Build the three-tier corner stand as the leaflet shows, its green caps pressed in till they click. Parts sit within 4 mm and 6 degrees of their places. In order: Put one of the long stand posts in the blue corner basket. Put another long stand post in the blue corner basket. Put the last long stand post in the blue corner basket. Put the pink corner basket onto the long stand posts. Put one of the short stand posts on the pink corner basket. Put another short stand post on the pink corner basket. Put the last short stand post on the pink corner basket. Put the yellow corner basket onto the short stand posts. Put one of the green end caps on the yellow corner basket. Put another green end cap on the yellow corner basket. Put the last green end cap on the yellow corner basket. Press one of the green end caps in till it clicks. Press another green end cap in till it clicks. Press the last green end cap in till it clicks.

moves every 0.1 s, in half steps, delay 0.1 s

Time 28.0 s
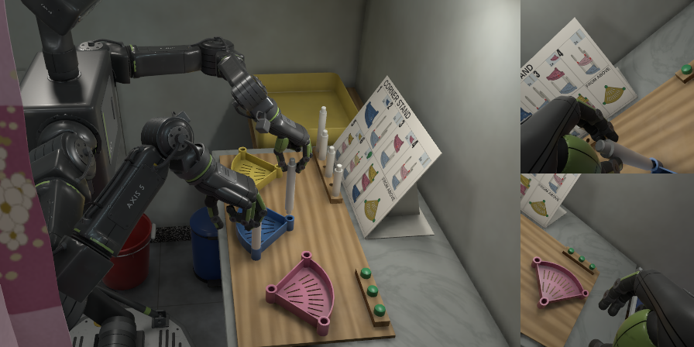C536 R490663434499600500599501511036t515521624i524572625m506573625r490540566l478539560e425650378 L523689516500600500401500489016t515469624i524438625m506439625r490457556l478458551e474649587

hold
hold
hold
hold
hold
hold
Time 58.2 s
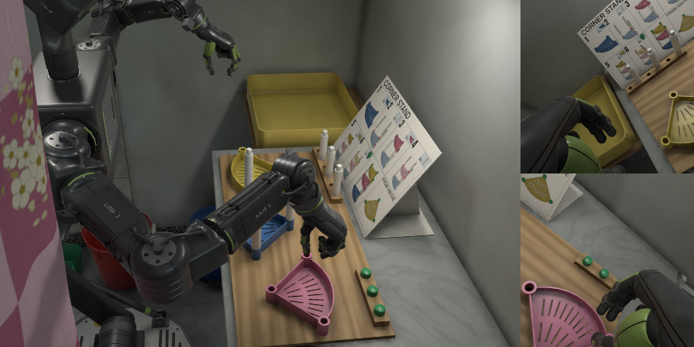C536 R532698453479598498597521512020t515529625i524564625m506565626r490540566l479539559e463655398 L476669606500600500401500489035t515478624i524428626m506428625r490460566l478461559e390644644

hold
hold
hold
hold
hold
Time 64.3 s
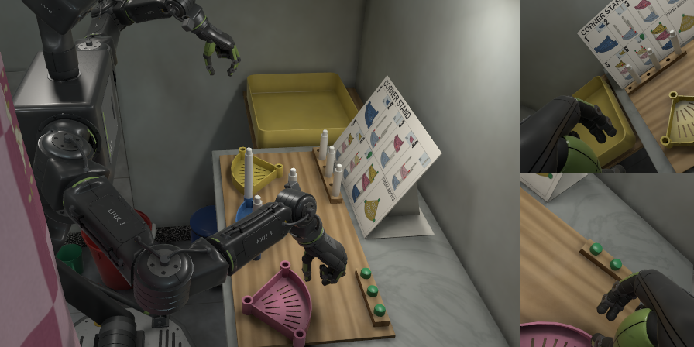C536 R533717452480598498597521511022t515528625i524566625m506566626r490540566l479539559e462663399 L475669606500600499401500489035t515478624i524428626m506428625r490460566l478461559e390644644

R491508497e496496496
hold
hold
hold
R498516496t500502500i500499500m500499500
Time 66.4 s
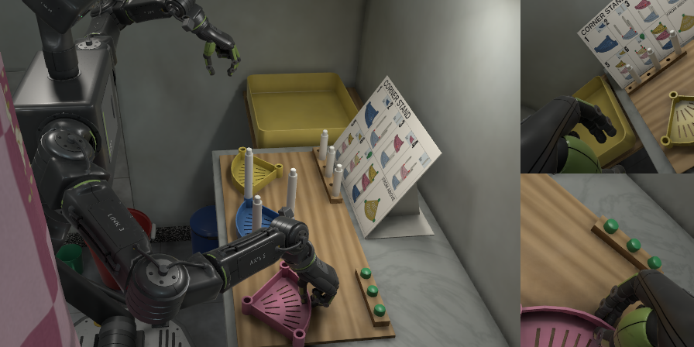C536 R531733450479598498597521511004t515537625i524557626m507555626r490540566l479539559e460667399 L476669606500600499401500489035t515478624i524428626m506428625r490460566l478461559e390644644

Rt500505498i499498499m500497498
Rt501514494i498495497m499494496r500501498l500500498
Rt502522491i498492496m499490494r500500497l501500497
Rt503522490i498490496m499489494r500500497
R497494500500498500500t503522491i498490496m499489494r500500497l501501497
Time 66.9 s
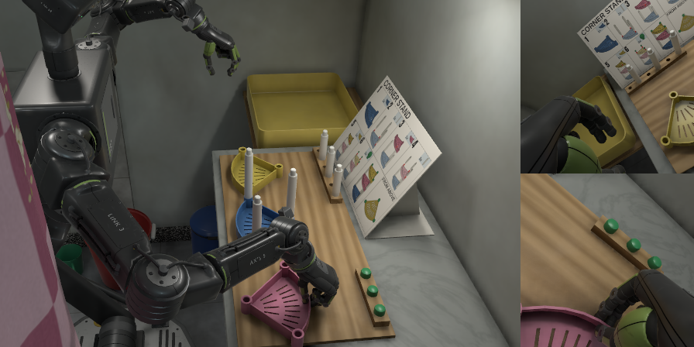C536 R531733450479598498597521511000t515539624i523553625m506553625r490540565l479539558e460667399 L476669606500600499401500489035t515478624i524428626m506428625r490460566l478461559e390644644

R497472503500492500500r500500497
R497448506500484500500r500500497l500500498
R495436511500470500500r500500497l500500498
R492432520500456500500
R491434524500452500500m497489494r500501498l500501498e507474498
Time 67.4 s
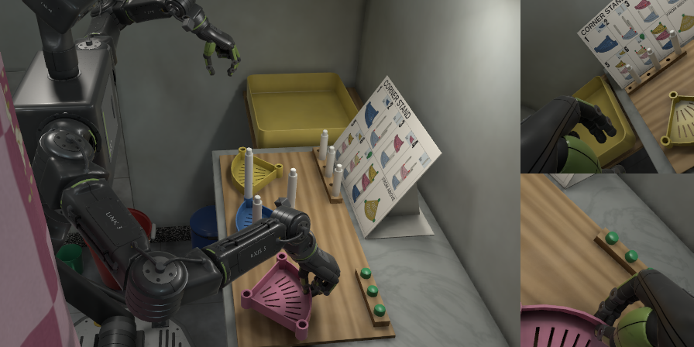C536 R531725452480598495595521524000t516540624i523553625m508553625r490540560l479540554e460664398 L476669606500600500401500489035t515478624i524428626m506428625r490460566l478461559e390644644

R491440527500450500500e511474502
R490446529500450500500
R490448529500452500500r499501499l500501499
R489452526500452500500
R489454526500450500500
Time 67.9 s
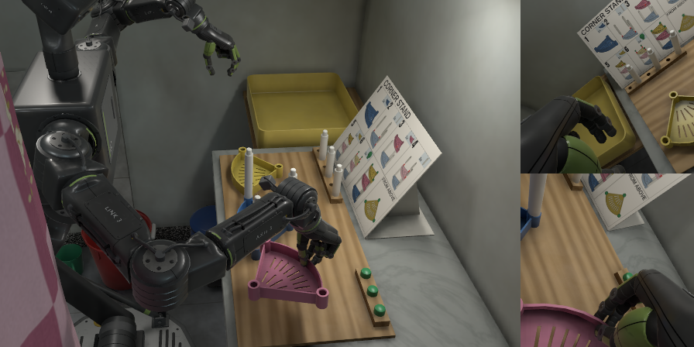C536 R529709459485598487575520563000t515540624i523553625m505552625r490541557l478541552e462659398 L476669606500600499401500489035t515478624i524428626m506428625r490460566l478461559e390644644

R489454526500450500500t502522491m500490495r500501499
R489456526499452501500
R488458527499452501500
R490460529500450500500
R488464527500450500500
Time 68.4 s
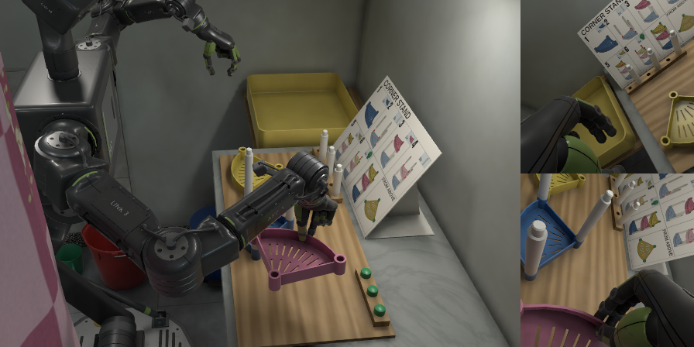C536 R526697466492598481538521590000t515540624i523553625m505552625r490542556l478542551e468656403 L476669606500600500401500489035t515478624i524428626m506428625r490460566l478461559e390644644

R487464529500452500500
R485466530500452500500e525480529
R484468532500450500500e525480532
R483470533497452500500e528490540
R481472535497452500500e528492543
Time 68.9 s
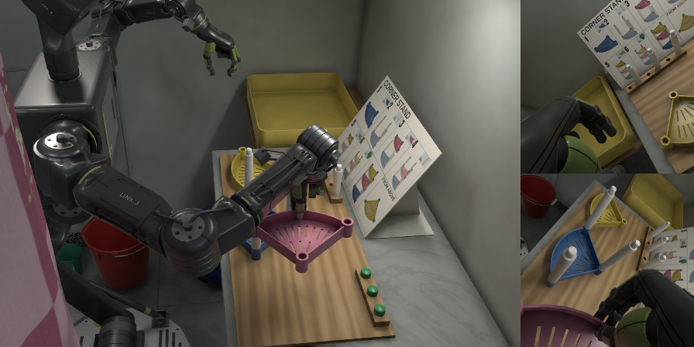C536 R524689474501598480493520598000t515540624i523553625m505552625r490542556l478542551e474652411 L476669606500600499401500489035t515478624i524428626m506428625r490460566l478461559e390645644

R481476535500452500500e525490540
R481476535500452500500e524490542
R480480536500452500500e525488546
R480482539500452500500
R479486540499452501500
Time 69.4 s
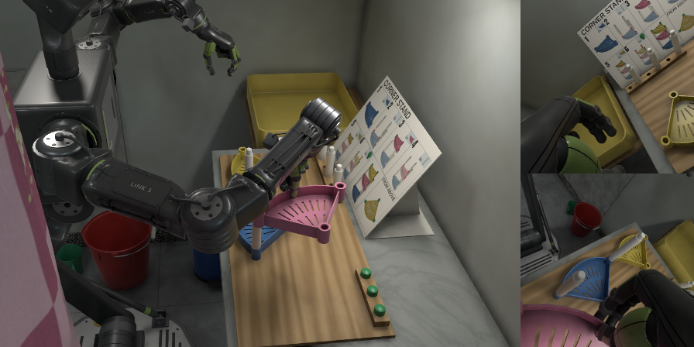C536 R519682484510598482450520584000t515540624i523553625m505552625r490542556l478542551e481650422 L476669606500600499401500489035t515478624i524428626m506428625r490460566l478461559e390644644

R477486539499450501500
R476490540500450500500e517486546
R476492543500452500500e513472542 Le501502501
R474492545499452499500e510462542
R474494545499452499500e510466548
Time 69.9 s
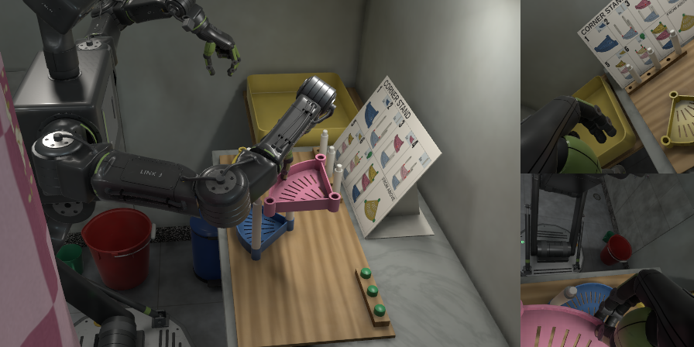C536 R514680496516598489417520553000t515540624i523553625m505552625r490542556l478542551e486646435 L476669606500600499401500489035t515478624i524428626m506428625r490460566l478461559e390644644

R473496546500452500500e510470553
R472496550500452500500t501522490r500501499e506462555
R472496553500452500500e503466558
R471498555500454500500e502472562
R472500548500462500500e499476554
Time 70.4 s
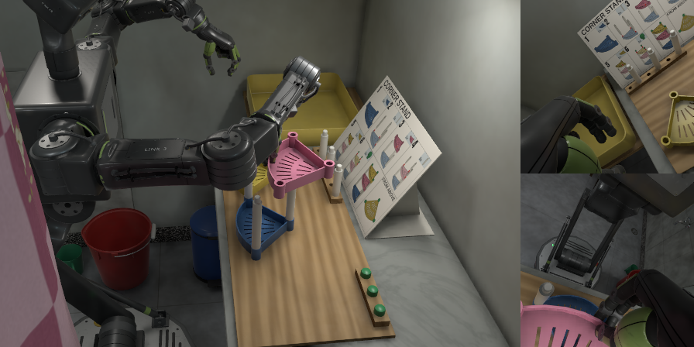C536 R507679511520598497403520510000t515540624i523553625m505553625r490543556l478542551e488636449 L476669606500600499401500489035t515478624i524428626m506428625r490460566l478461559e390644644

R478500537501472499500e498484542
R488500519501486499500
R496498502500496500500
hold
hold
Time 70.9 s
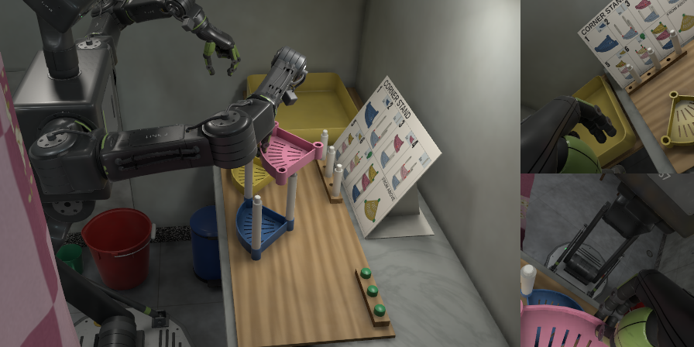C536 R503680519520598501403520489000t514540624i523553625m505553625r490543556l478542551e487633458 L475669606500600499401500489035t515478624i524428626m506428625r490460566l478461559e390644644

R478500488501500499500
R460504479500498497500
R451506473499496499500
R451506473499496499500
R453504475e498498473
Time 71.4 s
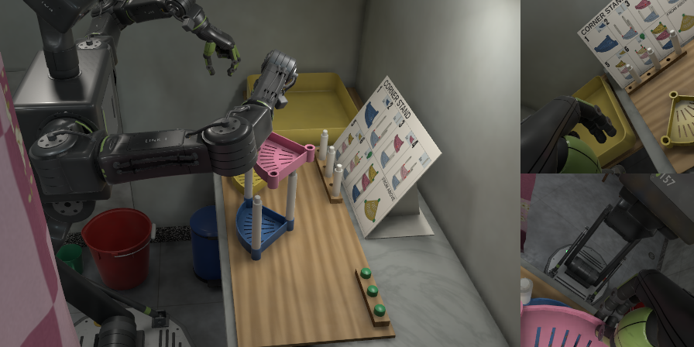C536 R496681516521598501403521487000t514540624i523553625m505553625r490543556l478542551e487634452 L475669606500600499401500489035t515478624i524428626m506428625r490460566l478461559e390644644

R458504477499498499500e496494475
R475502485
hold
R497498497
hold
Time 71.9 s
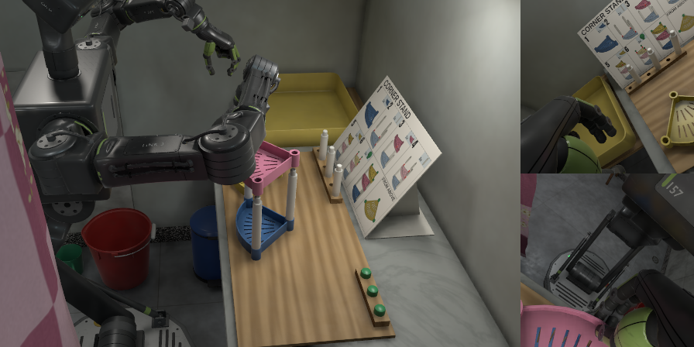C536 R488682511522598501403522486000t514540624i523553625m505553625r490543556l478542551e487633446 L475669606500600499401500489035t515478624i524428626m506428625r490460566l478461559e390644644

hold
R499504499
R499512499500498500500
R497516497
R497514497
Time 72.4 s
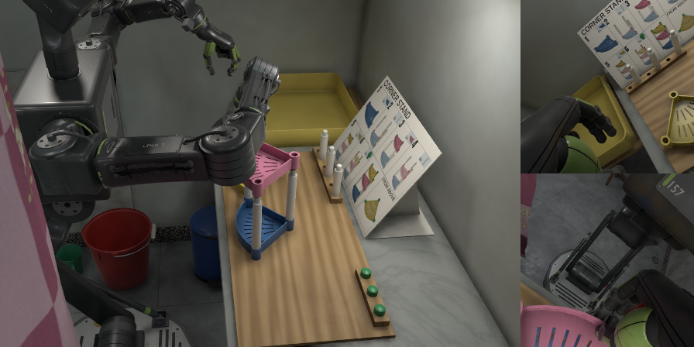C536 R488683512521598501403521485000t514540624i523553625m505553625r490543556l478542551e487634446 L475669606500600499401500489035t515478624i524428626m506428625r490460566l478461559e390644644

R500514497499500501500i498489495
R500514497499500504500
R499516499500500506500
R499514499500500506500
hold
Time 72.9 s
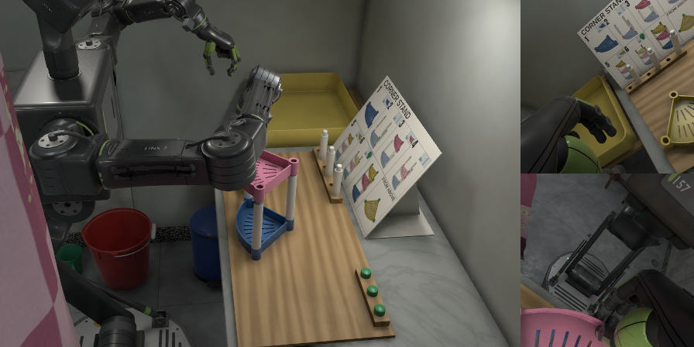C536 R488688512518598500403518485000t514539624i524552625m505553625r490543556l478542551e488638447 L476669606500600499401500489035t515478624i524428626m506428625r490460566l478461559e390644644

R497500497
hold
hold
hold
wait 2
R498500496
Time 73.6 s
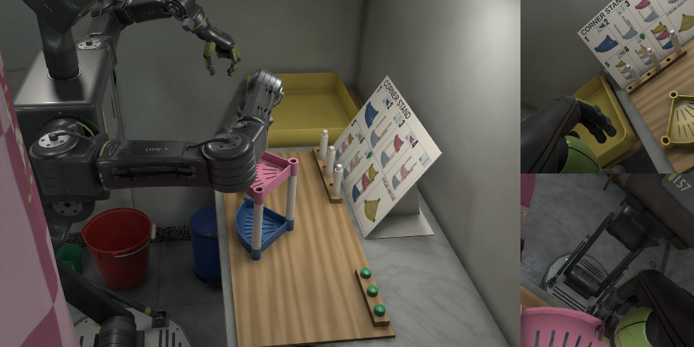C536 R488689512517599500403517485000t514540624i524552625m505553625r490543556l478542551e488638447 L476669606500600499401500489035t515478624i524428626m506428625r490460566l478461559e390644644

hold
hold
hold
Rt501511496i498495498m500495498
Rt500499500i500499500m500499500
Rt500498500i500502500m500502500
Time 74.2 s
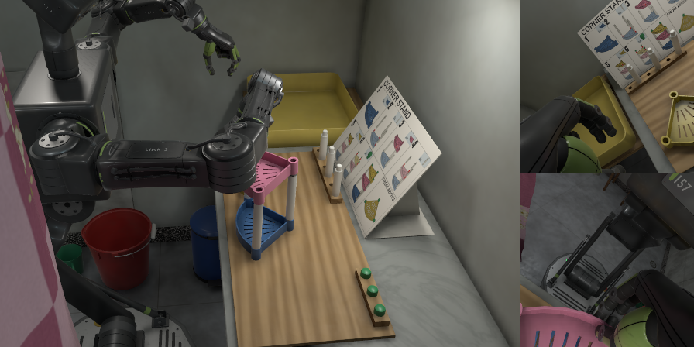C536 R488689511517599500403517485000t514539624i524553625m505553625r490543556l478542551e488639447 L476669606500600499401500489035t515478624i524428626m506428625r490460566l478461559e390644644

Rt500497500i501504500m500504500
Rt500492500i500511501m500511500r500499502l500499501
Rt500491500i500510500r500497503l501497503
Rt501494500m501506500r500498506l500498505
Rt501498500m501502500r500499504l500499503
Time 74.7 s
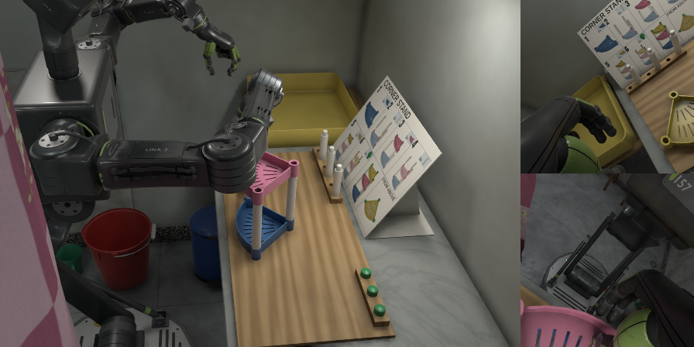C536 R488689511517599500403517485018t514530624i524563625m505563625r490541558l479539553e488639447 L476669606500600499401500489035t515478624i524428626m506428625r490460566l478461559e390644644

Rl500500502
Rr500500502l501500502
R499484499t500493500i499507500m500508500 L510500490
R499458499r500500502e497472506 L530504474
R500432497500512500500r500500502l500500502 L552512456
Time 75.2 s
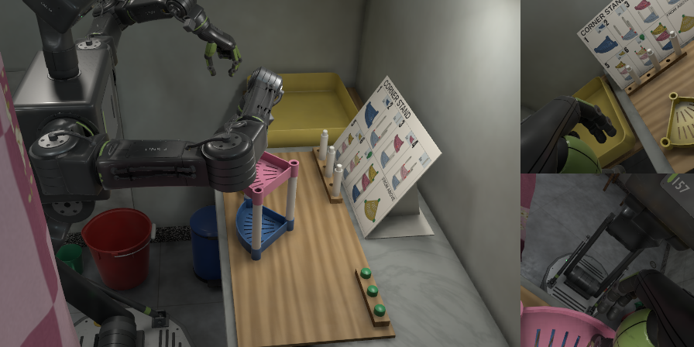C536 R488687511517599500403517485028t515525624i524568625m506568625r490540563l479539557e488638447 L477669605500600499401500489035t515478624i524428626m506428625r490460566l478461559e392644644

R500414494500532503500r500500502 L570520443
R504410490502548504500r500500502l500500502 L580526435e614514487
R508418483503554503500 L583528432e615518477
R513434471501556501500 L581528434e609518466
R519452457501554501500 L580526435
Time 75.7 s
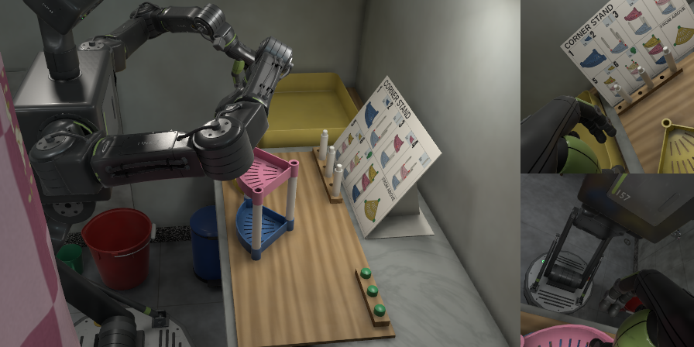C536 R490666509514599495403515521035t515522624i523572625m506572625r490540566l478539560e485628442 L498676590499600499401499489035t515478624i524428626m506428625r490460566l478461559e419646641

R524472448503554503500e480490437 L581528434
R528488444503554503500e478496436 L584526434
R529498443503554503500e475504433 L583524435
R528502444501554501500e473508436 L582524437
R527502445501554501500e470508439 L584522437
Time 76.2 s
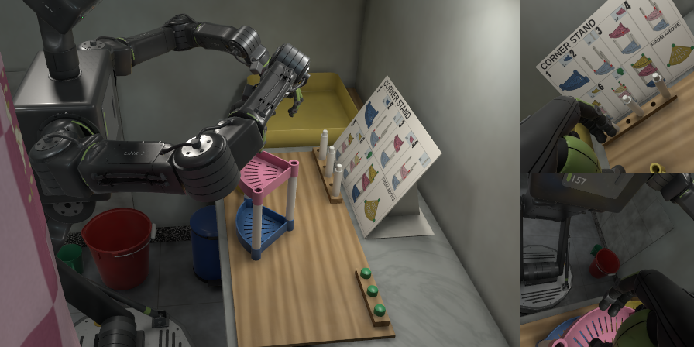C536 R497661495507599491426512566035t515522624i523572625m506572625r490540566l478539560e479625425 L521684572499600500401499489035t515478624i524428626m506428625r490460566l478461559e445650628

R524500448504554501500e469506443 L584520437
R524500448503554500500 L584520439
R524502448503554500500 L584520439
R524502451503554500500 L582524442
R525500450503554500500 L578530447
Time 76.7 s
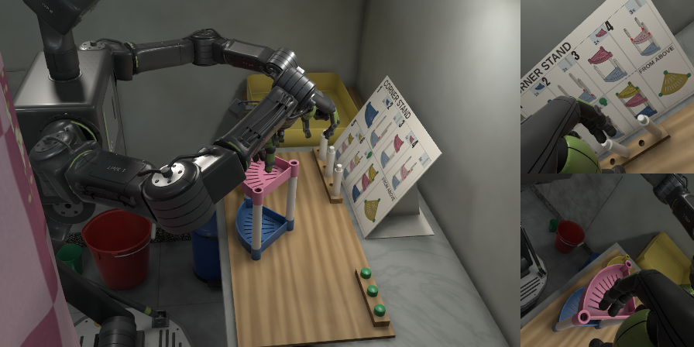C536 R505662481502600491469509594035t515522624i523572625m506572625r490540566l479539560e470627409 L545691555499600500401499489035t515478624i524428626m506428625r490460566l478460559e464652608

R524500451503552500500e462502459 L560536460
R523500453504552498500 L535538478
R523500453504554498500 L515528492
R523500453501554499500 L503512503
R524502451501554499500
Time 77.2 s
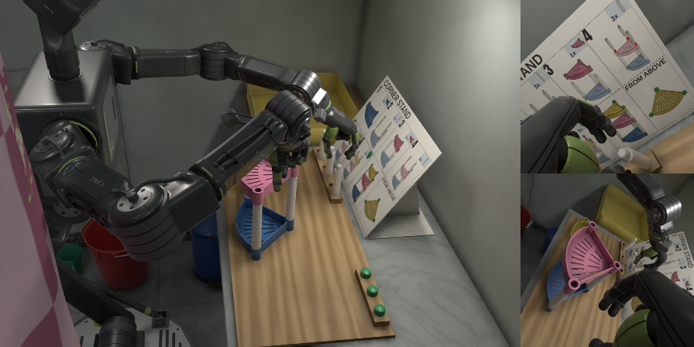C536 R512663467498600494519506598035t515522624i523572625m506572625r490540566l479539560e459629397 L557700547500600500401500489035t515478624i524428626m506428625r490460566l478460559e471655592

R524502451503554497500
R524500448503554497500 L499498501
R524500448501554499500e471500481
R525502447501554499500e475500485
R527502445503554497500e477502487
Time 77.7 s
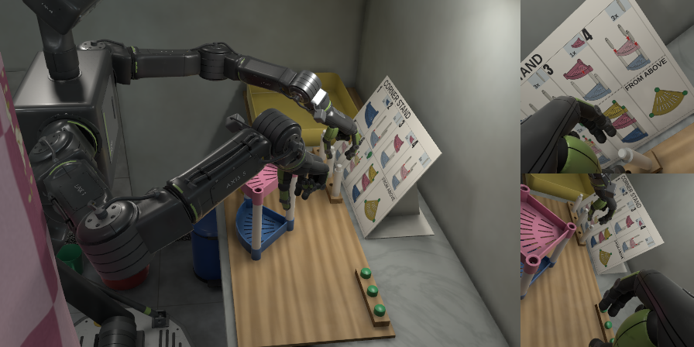C536 R520664453497600497565504576035t515522624i523572625m506572625r490540566l479539560e450631389 L557700547500600500401500489035t515478624i524428626m506428625r490460566l478460559e471656592

R528502444501554496500
R529502443500554497500
R531504438500554497500
R532506434500552497500
R531508438500546497500
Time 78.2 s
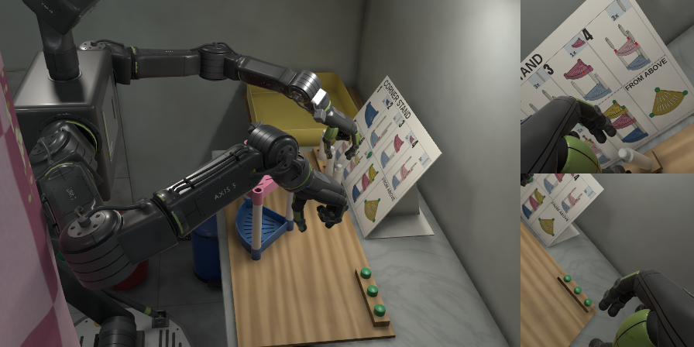C536 R529666436498600500594502534035t515522624i523572625m506572625r490540566l479539560e445632386 L557700547500600500401500489035t515478624i524428626m506428625r490460566l478460559e471656592

R523512450500536497500
R515512467500524497500
hold
hold
hold
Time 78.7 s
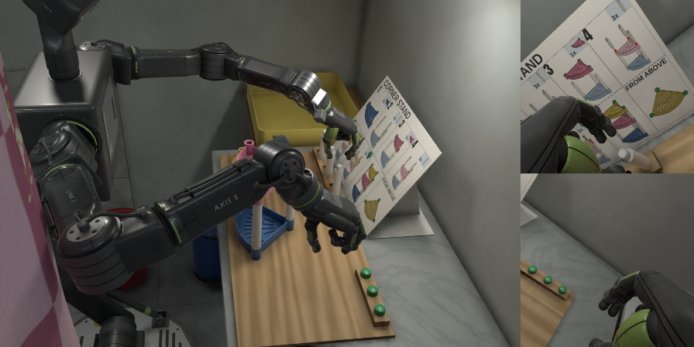C536 R534669426500600500599500511035t515522624i523572625m506572625r490540566l479539560e444634386 L557700547500600500401500489035t515478624i524428626m506428625r490460566l478460559e471656593

R497496503
hold
L499498504
hold
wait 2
L496516502t500497500i500502500m500501500
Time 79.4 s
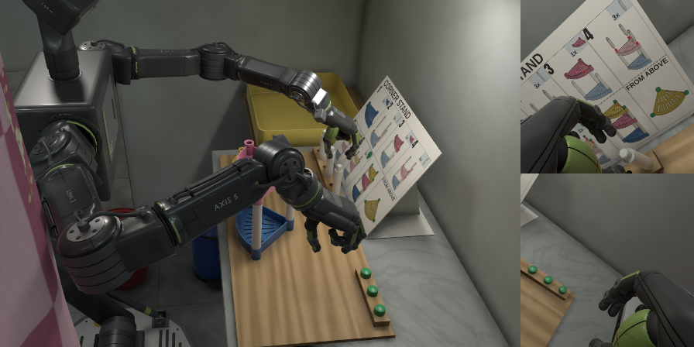C536 R534669426500600500599500511035t515522624i523572625m506572625r490540566l479539560e444634386 L557700548500600500401500489035t515478624i524428626m506428625r490460566l478460559e471656593

L496536502t501492498i499504499m500503499r500499498l501500498
L497548503t500498500i500502500m500501500r500499500l501500500
L499550501t500495499i500503499m500502499r500500499l500500499
L497546500t500501500i500501500m500500501r500500501l500500501
L496536502t500502501i500499501r500500501
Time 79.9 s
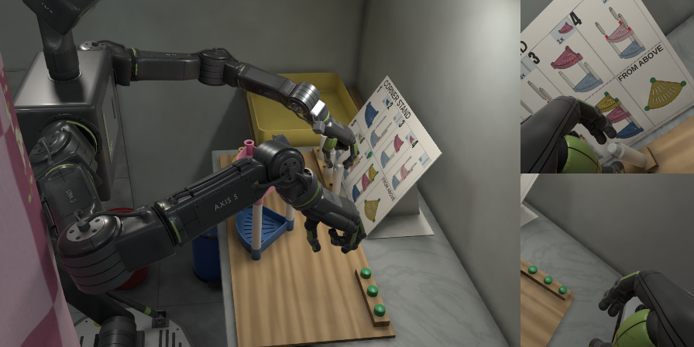C536 R534669426500600500599500511035t515522624i523572625m506572625r490540566l479539560e444634386 L557710548500600500401500489028t515473624i524431625m506430625r490460565l479460559e471660592

L497518503i500498501
Li500499500
hold
Lt500494500i500506500m500505500
Li500505500
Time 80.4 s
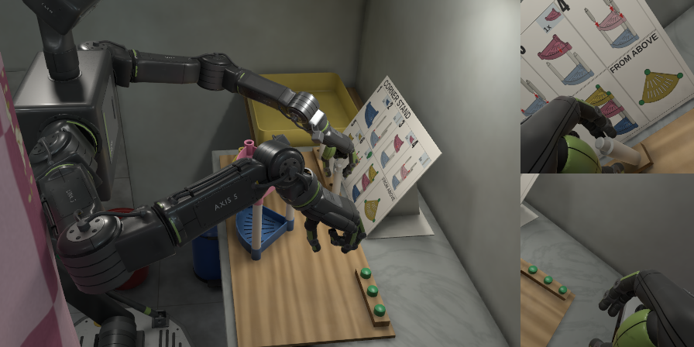C536 R534669426500600500599500511035t515522624i523572625m506572625r490540566l479539560e444634386 L557715548500600500401500489030t515475625i524431625m506430626r490460566l479460559e470663592

Lt500494500i500506500m500506500
Lt500494500i500506500m500506500
Lt500495500i500506500m500506500
Lt500500499i500500499m500503499
Lt501493498i499503499
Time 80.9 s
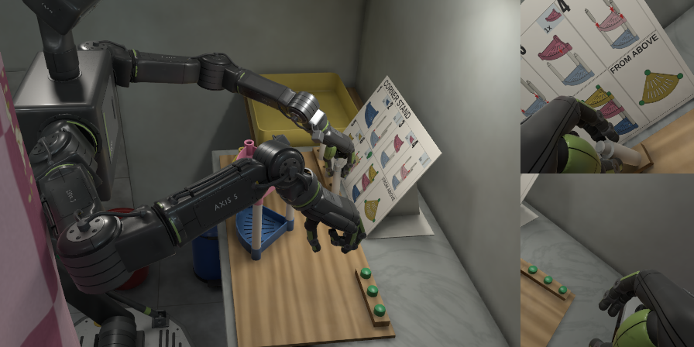C536 R534669426500600500599500511035t515522624i523572625m506572625r490540566l479539560e444634386 L557715548500600500401500489016t515470626i524438626m506439626r490460566l479460559e470662592

Lt501488496i499505498m500503498r500500497l500500498
Lt501491498i499504499m500502499
Lr500500497l501500497
Li499505499m500503499r500500497
Ll500500498
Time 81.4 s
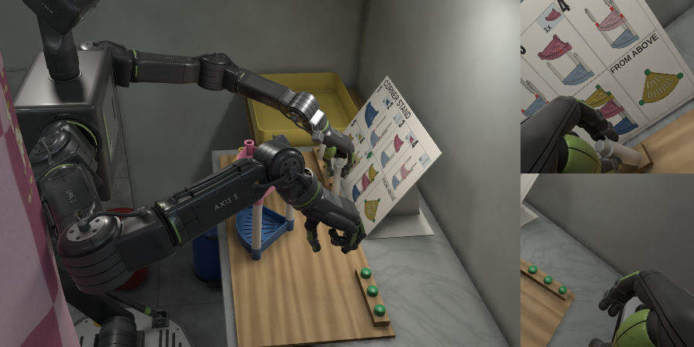C536 R534669426500600500599500511035t515522624i523572625m506572625r490540566l479539560e444634386 L557715548500600500401500489016t515468625i524438626m506438626r490460563l479460557e470662592

Lr500500497l500500498
L499494501
L497474500r500499498l500499498
L494448497
L484430482t500492498
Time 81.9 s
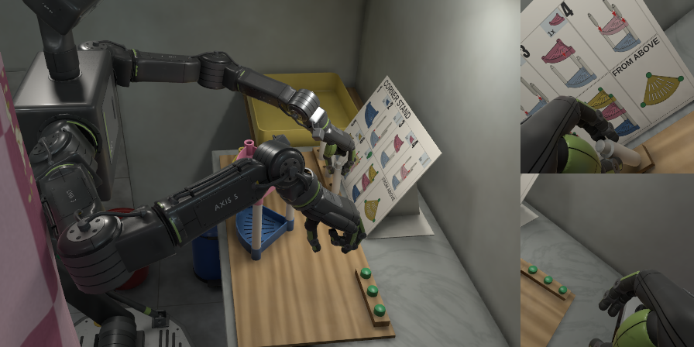C536 R534669426500600500599500511035t515522624i523572625m506572625r490540566l479539560e444634386 L557711547500600500401500489016t515468625i524438626m506438626r490459559l479460554e470662592

L473422461r500499499l500499499
L464424442t501491497m500504498e512470478
L460430432r500499499e513478468
L455436425500504500500e514476464
L454440424500506500500t501491498r499499499l500500499
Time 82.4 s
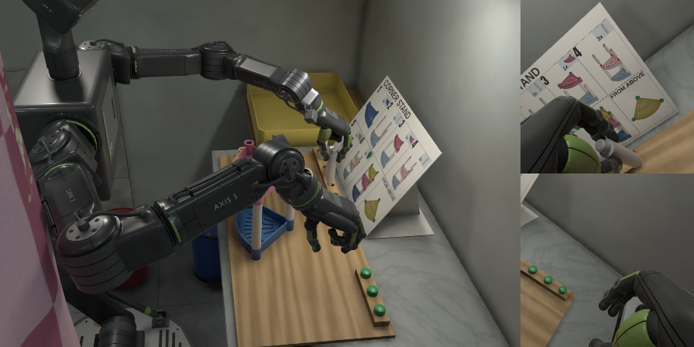C536 R534669426500600500599500511035t515522624i523572625m506572625r490540566l479539560e444634386 L550694536501600500401501489015t515468624i524438626m506438625r490458558l478458553e472654589

L452442422499510501500i499506498
L452442422499512501500
L447444425501514501500r500500499
L443442427500516500500
L437442433500516500500
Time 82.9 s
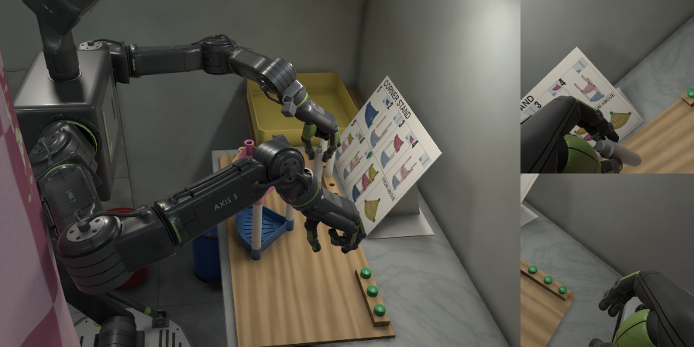C536 R534669426500600500599500511035t515522624i523572625m506572625r490540566l479539560e444634386 L538679514500600500400500499015t515468625i524438626m506438625r490457557l478458552e475645580

L433444440500516500500
L425444446500514500500
L419444452500512500500
L415448459499510501500
L414454463499506501500e494452478
